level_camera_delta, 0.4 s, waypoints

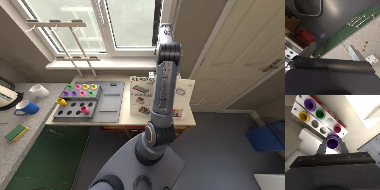R 140 445 671, 0 100 0, -71 0 -70, 37. L -591 365 -137, 0 100 0, -71 0 -70, 110. Base. Head -45 53. Camera 688, 0 80 61, 100 0 0

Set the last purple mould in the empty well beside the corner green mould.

R501500500500500500464 L501499500 B450449500 E501500
